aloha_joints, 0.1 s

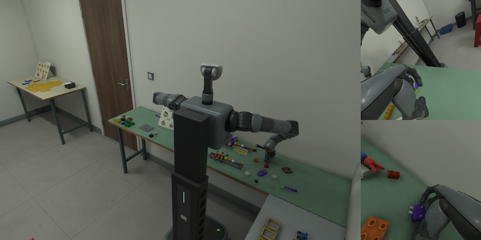R joints 59 60 -98 78 -144 24 -102, 572 -281 789, 0 1 -100, 100 -2 0, 29, tips 17 15 108, 27 77 109, 6 44 75, -13 40 66. L joints 26 78 -42 72 115 -98 -133, 397 520 923, -2 -2 -100, 59 81 -3, 14, tips 18 -25 108, 26 -67 109, 6 -44 75, -13 -40 67. Torso joints 761. Base. Camera -986 -601 1889, 70 54 -46, 61 -79 0
[0.461, 1.366, -0.738, 1.253, 2.008, -1.704, -2.315, 0.14, 0.018, -0.025, 0.108, 0.026, -0.067, 0.109, 0.006, -0.044, 0.075, -0.013, -0.040, 0.067, 1.036, 1.044, -1.706, 1.369, -2.513, 0.426, -1.786, 0.30, 0.017, 0.015, 0.108, 0.027, 0.077, 0.109, 0.006, 0.044, 0.075, -0.013, 0.040, 0.066, 0.761, 0.000, 0.000, 0.000]

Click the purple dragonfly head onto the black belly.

[0.462, 1.366, -0.738, 1.253, 2.008, -1.704, -2.315, 0.14, 0.018, -0.025, 0.108, 0.026, -0.067, 0.109, 0.006, -0.044, 0.075, -0.013, -0.040, 0.067, 1.038, 1.046, -1.707, 1.371, -2.511, 0.427, -1.787, 0.24, 0.017, 0.020, 0.108, 0.027, 0.073, 0.109, 0.006, 0.044, 0.075, -0.013, 0.040, 0.066, 0.761, 0.000, 0.000, 0.000]
